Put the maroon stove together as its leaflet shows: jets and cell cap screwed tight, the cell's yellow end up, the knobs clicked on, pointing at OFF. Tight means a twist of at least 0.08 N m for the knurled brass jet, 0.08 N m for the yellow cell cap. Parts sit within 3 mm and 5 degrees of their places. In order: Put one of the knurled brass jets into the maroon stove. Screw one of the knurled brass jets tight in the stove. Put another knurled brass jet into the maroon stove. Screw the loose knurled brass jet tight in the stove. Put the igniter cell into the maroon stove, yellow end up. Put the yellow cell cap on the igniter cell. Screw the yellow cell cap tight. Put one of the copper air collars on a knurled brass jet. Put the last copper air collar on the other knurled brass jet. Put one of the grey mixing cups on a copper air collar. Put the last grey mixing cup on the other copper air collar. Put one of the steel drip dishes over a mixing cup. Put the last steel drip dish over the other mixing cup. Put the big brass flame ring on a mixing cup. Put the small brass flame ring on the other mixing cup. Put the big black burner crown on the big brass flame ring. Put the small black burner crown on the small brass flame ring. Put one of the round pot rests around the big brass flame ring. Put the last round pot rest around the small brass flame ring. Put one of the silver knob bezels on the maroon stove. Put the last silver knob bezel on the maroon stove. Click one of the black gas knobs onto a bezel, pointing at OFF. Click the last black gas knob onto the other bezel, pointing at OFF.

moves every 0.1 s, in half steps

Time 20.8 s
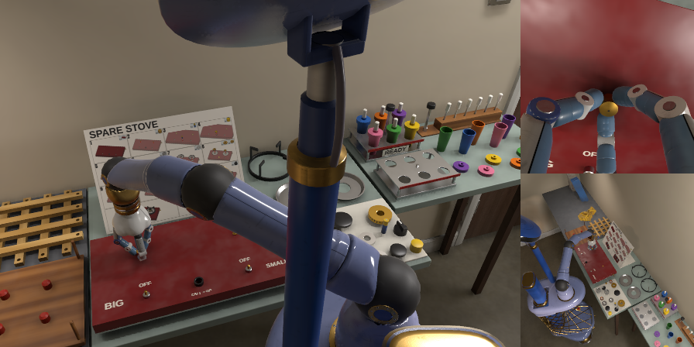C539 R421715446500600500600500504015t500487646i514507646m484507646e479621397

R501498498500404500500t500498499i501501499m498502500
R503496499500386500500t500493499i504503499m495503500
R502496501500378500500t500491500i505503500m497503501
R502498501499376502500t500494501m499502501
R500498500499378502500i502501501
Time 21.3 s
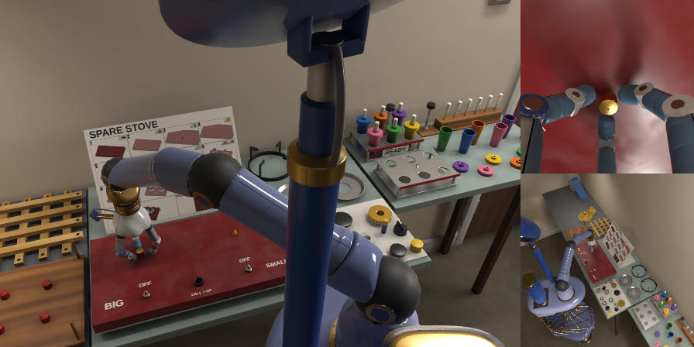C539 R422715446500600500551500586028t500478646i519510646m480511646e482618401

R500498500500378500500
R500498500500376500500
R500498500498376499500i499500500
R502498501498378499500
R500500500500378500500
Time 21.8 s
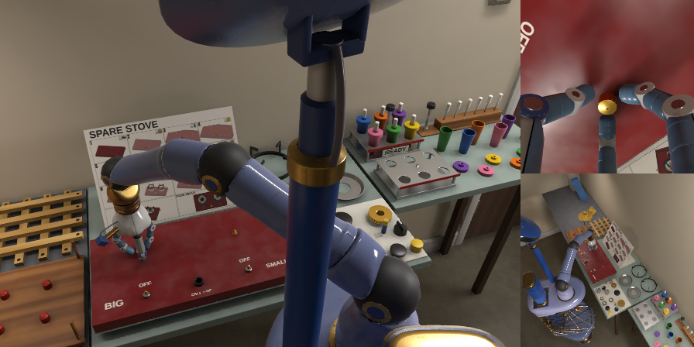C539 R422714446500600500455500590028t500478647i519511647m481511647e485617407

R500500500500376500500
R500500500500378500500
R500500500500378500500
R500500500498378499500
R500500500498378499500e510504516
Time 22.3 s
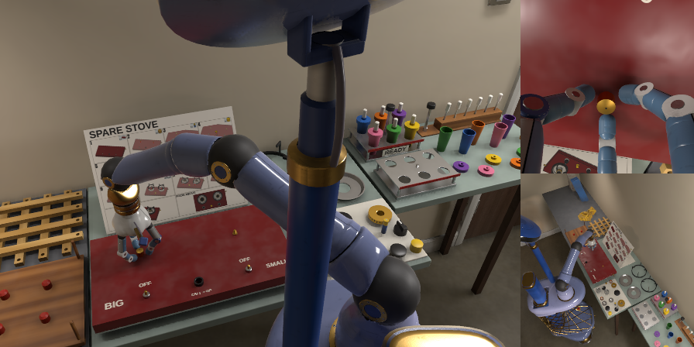C539 R422714446500600500401500489028t500478647i519511646m481511647e489618413

R500500500500376500500
R501498498500376500500
R502498501500376500500
R502500501500378500500
R500500500500382500500t500504500i497498500m504498500
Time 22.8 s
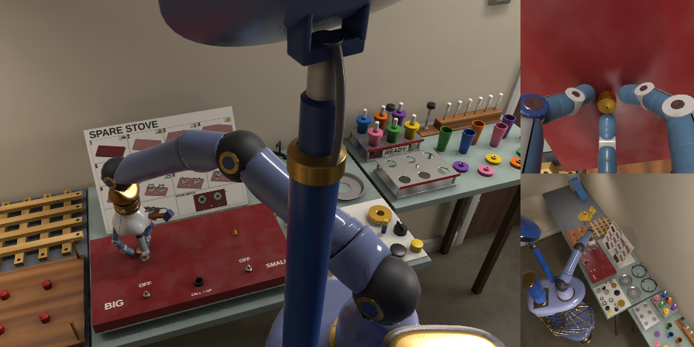C539 R422714446500600500466500406028t500478647i519511646m481511647e492619418

R500500500500394500500t500505500i496498500m504497500
R500500500500416500500t500505500i496498500m505497500
R501498498500450500500t500505500i496498500m505497500
R500498500500490500500t500505500i496498500m505497500
R500500500500532500500t500503500i496498500m505497500
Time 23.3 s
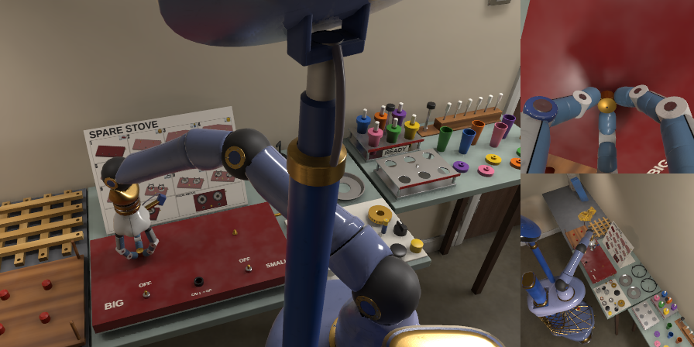C539 R422714446500600500525500403016t500484647i514508647m487508647e494620421

R500500500500566500500t500502499i498499499m503498499
R500500500500596500500t500507496i491495495m509494495
R500500500500614500500t500513493i485492491m515491490
R501500498500622500500t500515492i482490489m518489488
R501500498500622500500
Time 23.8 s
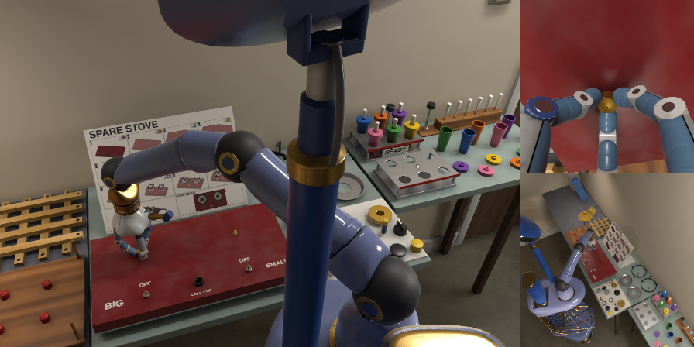C539 R422715446500600500444500417012t500485646i513507646m489507647e491619417

R501498498500624500500m516490489
R501498498500624500500i484491490m517490489
R501498498500622500500
R501498498500624500500
R501498498500624500500
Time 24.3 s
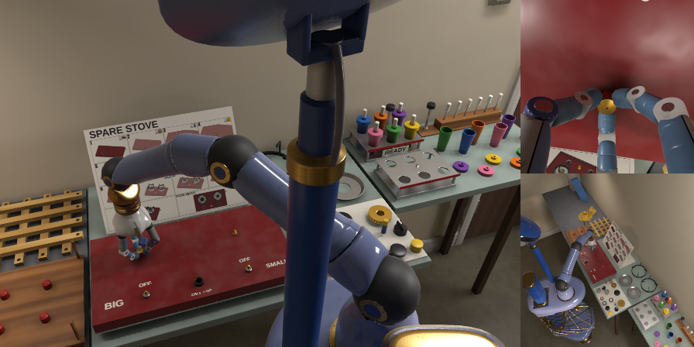C539 R422715446500600500401500513012t500486646i512507646m488507647e488618412

R501498498500624500500
R501498498500624500500
R501498498500622500500
R501498498500622500500
R501498498500622500500
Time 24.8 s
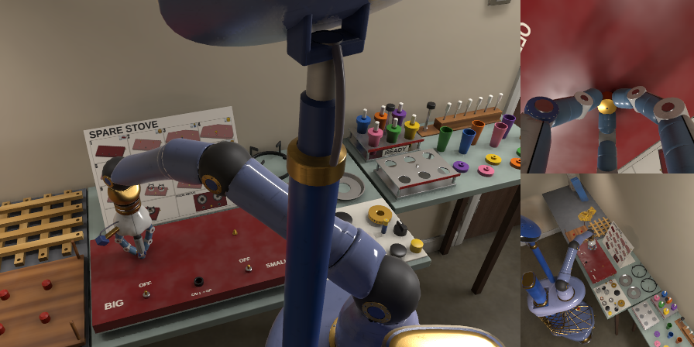C539 R422715446500600500468500595012t500486646i512507646m488507647e485617406

R501498498500624500500
R501498498501624498500e483506472
R499498497501622498500
R499498497500622500500
R500498500500624500500
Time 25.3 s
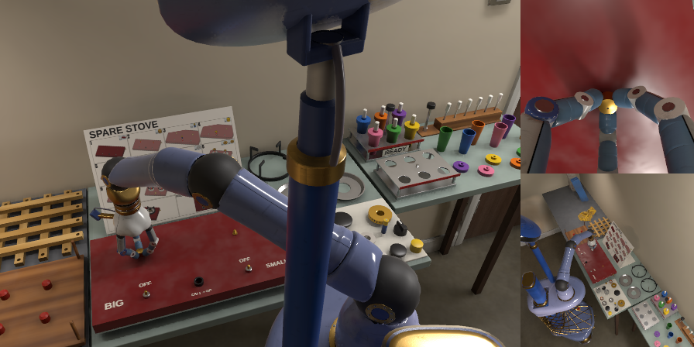C539 R422715446500600500562500578012t500486646i512507646m489507647e481619400

R500498500500624500500m517488489
R500498500501624498500
R500498500501610498500
R501498498503566499500
R501498498502524501500
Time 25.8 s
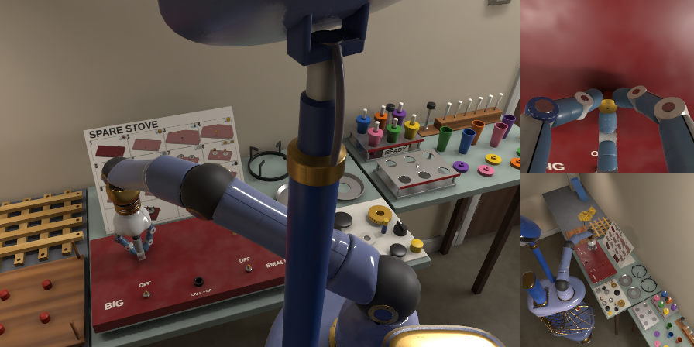C539 R422715446500600500599500483012t500486646i513507646m488507646e478621396

R501498498500504500500
hold
R500498500500500500500
hold
Rt500509496i489494494m511492493
R500498500500498500500t500502499i497498499m503498499
R500498500500488500500t500499500i501500500m499500500
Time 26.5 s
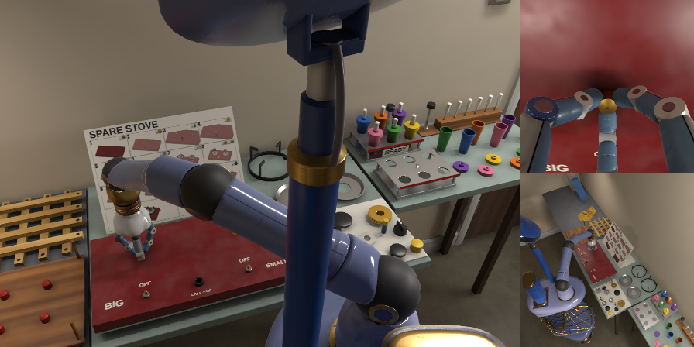C539 R422715446500600500598500482013t500486646i513507646m488507647e478621396

R500498500500462500500t500499500i501500500m499501500
R500498500500434500500t500498499i502501499m499501499
R500498500500406500500t500498499m498501499
R502498501499386502500t500494500i505502500m494503500
R502498501499378502500
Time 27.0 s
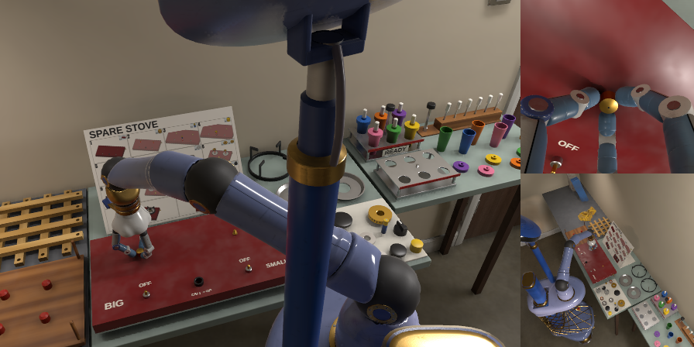C539 R422714446500600500589500546020t500482646i516509646m485509646e480619399

R502500501500376500500i503502501e510496516
R500500500500376500500
R498498499500376500500
R500498500500378500500
R500500500500378500500
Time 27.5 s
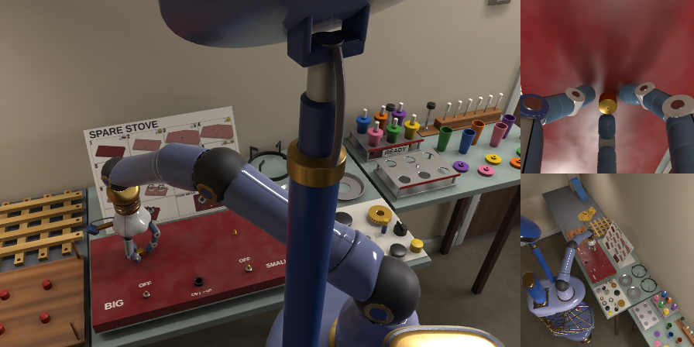C539 R422714446500600500498500600028t500478646i519511647m481511647e483618404

R500500500498378499500
R502498501498376499500
R502500501498376499500
R500500500499378502500
R500500500499378502500
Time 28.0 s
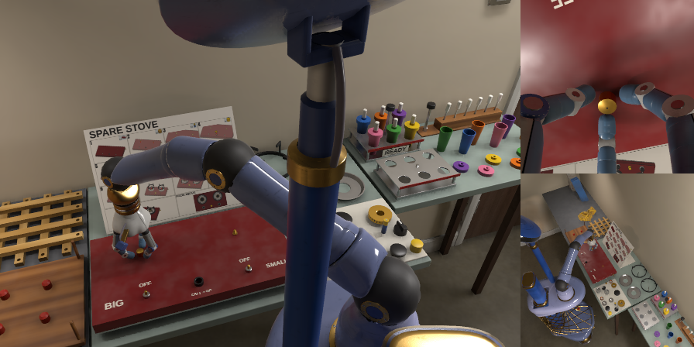C539 R422714446500600500410500543028t500478646i519511647m481511647e487617410

R500498500500376500500
R500500500501378498500
R500500500500376500500
R501500498498376499500
R500498500500378500500
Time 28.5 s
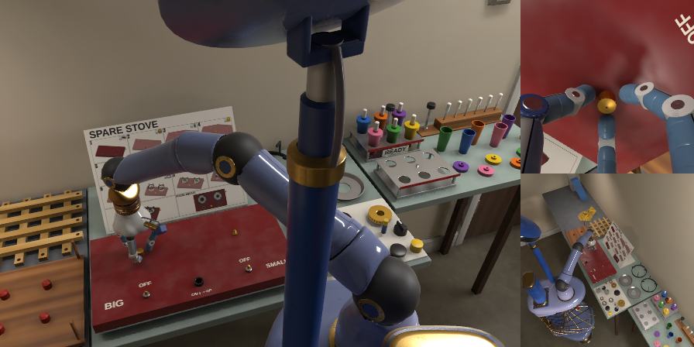C539 R422714446500600500422500437028t500478646i519511647m481511647e490618416

R500500500500378500500
R500500500500378500500t500503500i496498500m504498500
R500500500500380500500t500505500i495497500m505498500
R500498500500394500500m505497500
R501498498500436500500t500505500i495497499m505497499
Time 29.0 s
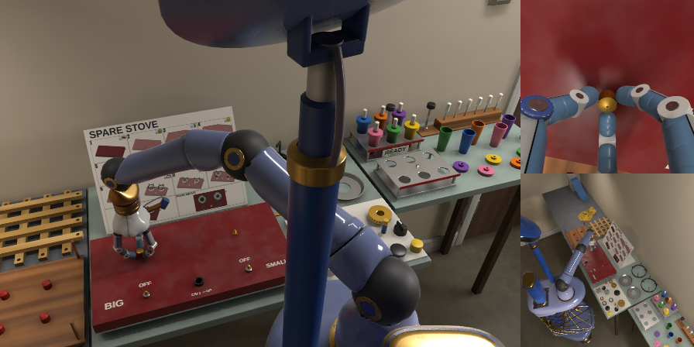C539 R422714446500600500516500401019t500482646i515509647m485509647e494621421

R502500501500484500500t500504500i495497499m505497499
R500500500500530500500t500502500i498498500m505497500
R500500500500564500500i498498499m502499499
R501500498500596500500t500507497i491495495m508495495
R502500501500614500500t500512494i483492491m514491491e485488475
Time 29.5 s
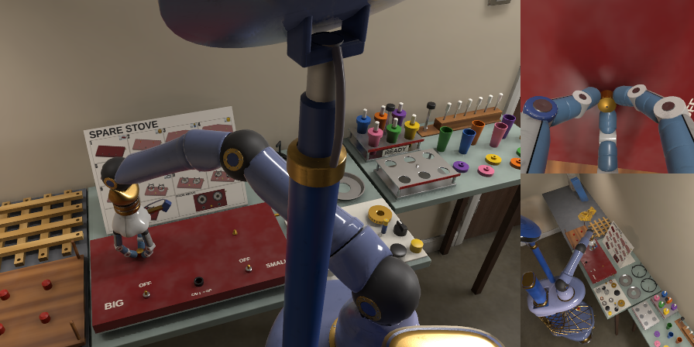C539 R422715446500600500485500401014t500484647i514507647m488508647e493620420

R500500500500622500500t500515492i482492489m516489489
R500498500500624500500t500514493
R500498500500624500500
R501498498500624500500t500513493
R501498498500622500500m515489490
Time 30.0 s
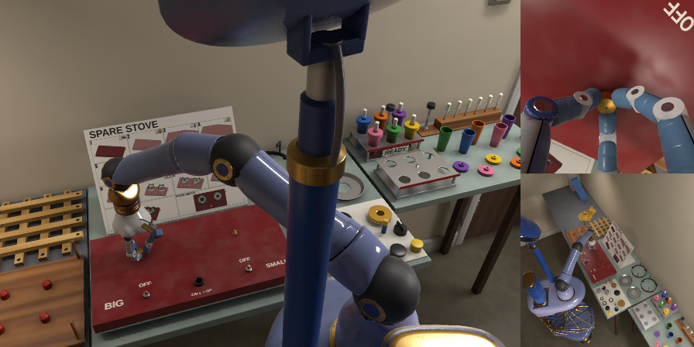C539 R422715446500600500405500470012t500486646i512507646m489507646e489618414

R501498498500622500500
R501496498500622500500
R501498498500622500500
R501498498500624500500
R501498498501624498500
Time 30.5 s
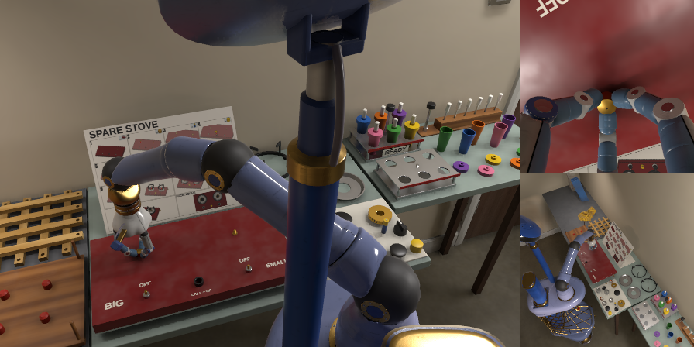C539 R422715446500600500430500572012t500486646i512507646m488507646e486617408

R501498498501624498500
R501498498500622500500i484492491m516488489
R501498498500622500500
R501498498500624500500
R501498498500624500500
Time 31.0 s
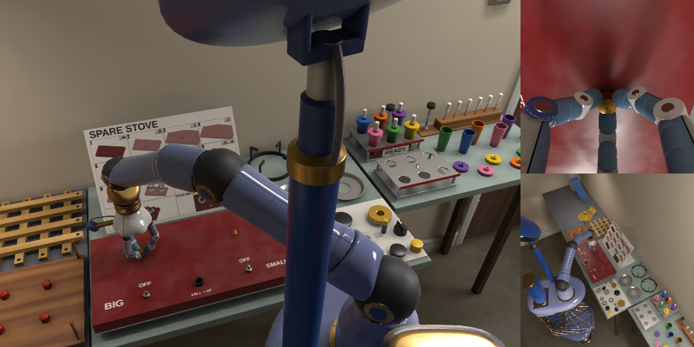C539 R422715446500600500523500597012t500486646i512507646m488507646e482618403

R501498498500624500500
R501498498501622498500
R501498498501622498500
R501498498501624498500
R501498498502608501500e483510474
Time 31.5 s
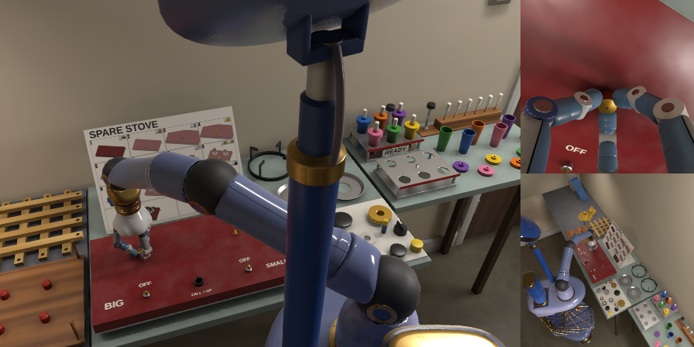C539 R422715446500600500599500512012t500486646i512507646m488507646e479620398

R501498498502566501500
R501496498500526500500
hold
R500498500
hold
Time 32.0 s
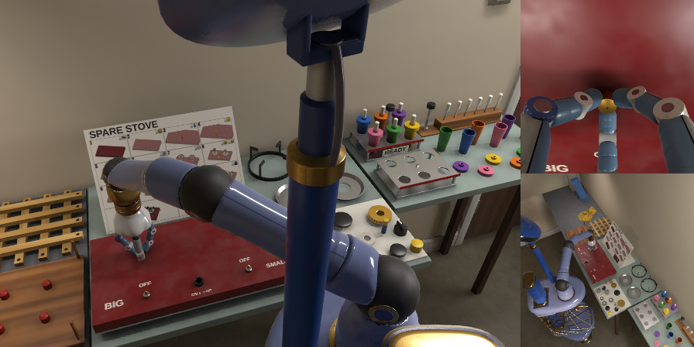C539 R422715446500600500598500481012t500486646i512507646m489507646e478621395

hold
R501498498500498500500t500508496i489494494m510492494
R501496498500492500500t500502499i497499499m503498499
R500496500500468500500t500499500i501500500m499500500
R500498500500440500500t500499500i501501500m499501500
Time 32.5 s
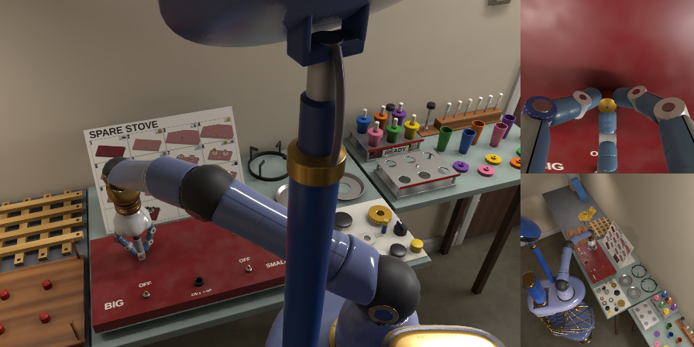C539 R422715446500600500600500491015t500484646i513508647m487508647e478621396

R500498500500410500500t500498499i501501499m499501499
R500498500500388500500i502500499m499501499
R500498500499378502500t500495500i505502500m495503500
R500500500499376502500
R500500500500378500500
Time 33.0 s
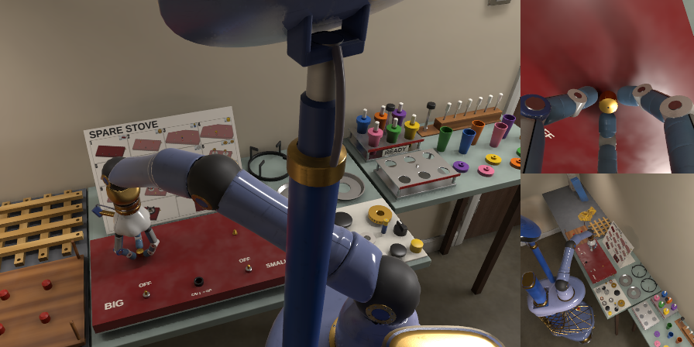C539 R422715446500600500564500577024t500480646i518511647m483510646e481619400

R500498500500378500500
R500498500500376500500
R502500501500376500500
R502500501498378499500
R500500500498378499500
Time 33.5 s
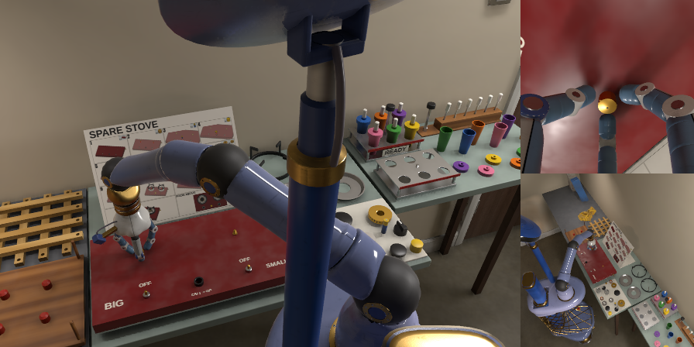C539 R422714446500600500459500591027t500479646i519511647m482511646e485617406

R500500500497378501500
R500500500499376502500
R500498500500376500500
R501498498500376500500
R500500500500378500500
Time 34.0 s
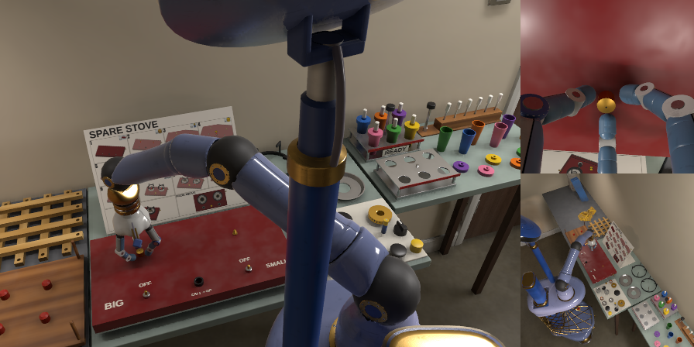C539 R422714446500600500400500504027t500479646i519511647m482511646e488618412

R500500500500378500500
R500500500500378500500
R500498500500376500500
R502498501500376500500
R500500500500378500500t500502501i497498500m502499501
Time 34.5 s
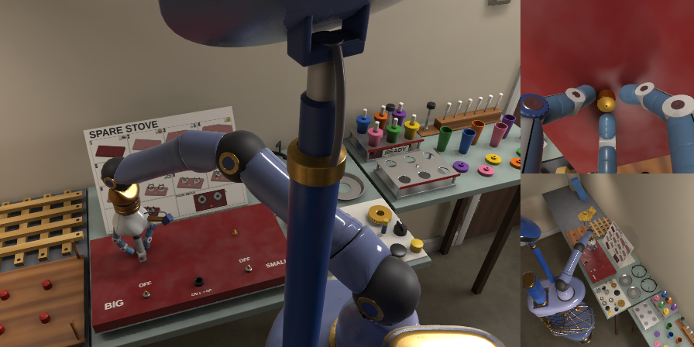C539 R422714446500600500453500412027t500479646i519511647m482511646e492619418

R501500498500382500500t500504501i495497500m504498501
R500500500500392500500t500504500m504497500e506506512
R500498500500430500500t500506500i495497500m505496500
R500500500500476500500t500506500i495497500m505496500
R500500500500522500500t500505500i497498500m505497500
